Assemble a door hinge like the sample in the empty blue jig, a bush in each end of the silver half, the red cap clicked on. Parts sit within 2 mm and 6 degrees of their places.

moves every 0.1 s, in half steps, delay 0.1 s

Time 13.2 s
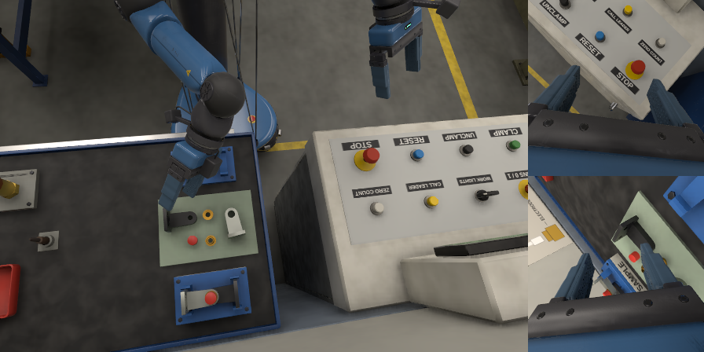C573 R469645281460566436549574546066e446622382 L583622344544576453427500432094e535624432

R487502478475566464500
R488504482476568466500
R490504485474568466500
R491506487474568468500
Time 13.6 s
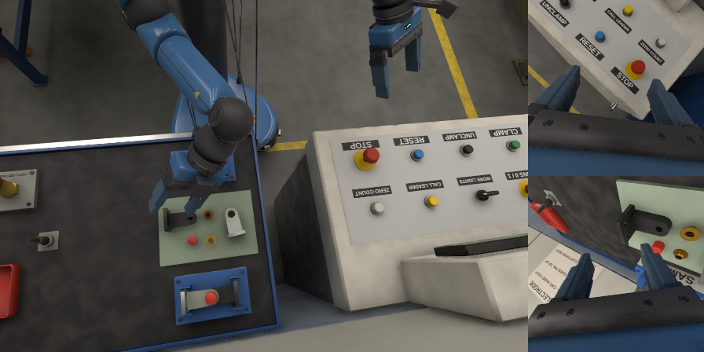C573 R466646276448568448580560498066e452618372 L583622344544576453427500432094e535624432

R493508490473570472500
R494508492472570474500
R495508496472570475500
R496508499471572477500
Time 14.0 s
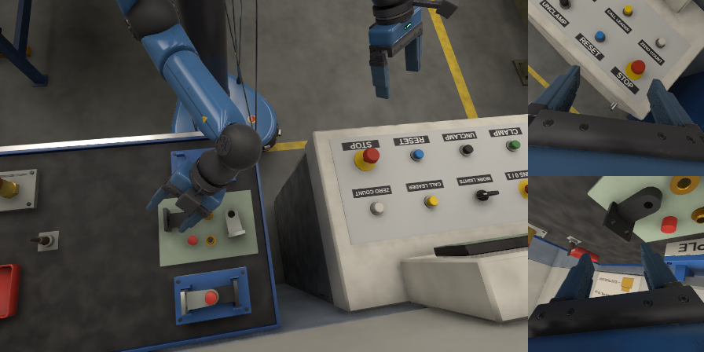C573 R464647274440571463575536445066e457613362 L583622344544576453427500432094e535624432

R498510501472570480500
R499510504474568482500
R499508504477560485500
R499506502482544489500
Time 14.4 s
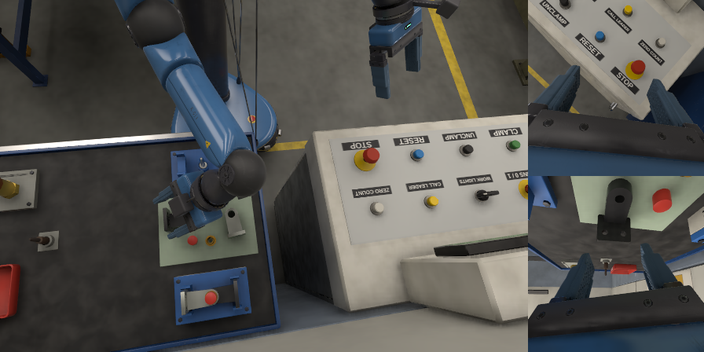C573 R463650274436575482538510408066e460607353 L583622344544576453427500432094e535624432

R499504502490526493500
hold
R499500502
hold
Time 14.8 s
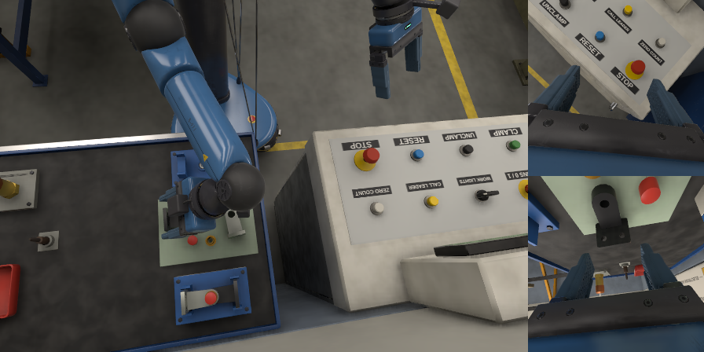C573 R463651274437577490517500401066e461605350 L583622344544576453427500432094e535624432

hold
R492516500
R484532500
R484538498498500501500
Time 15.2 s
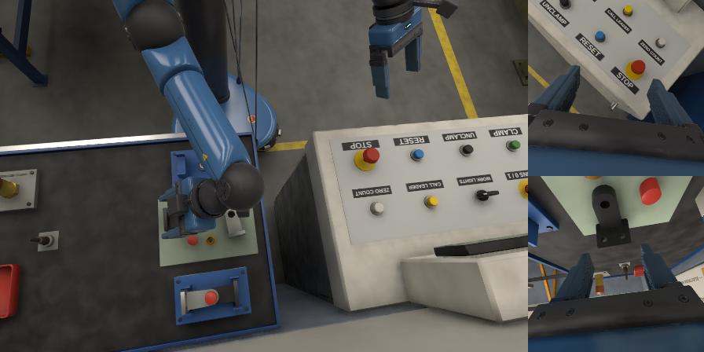C573 R463651274437577489517500401066e461605350 L583622344544576453427500432094e535624432

R490534499
R496524501500500500500
R498512499
hold
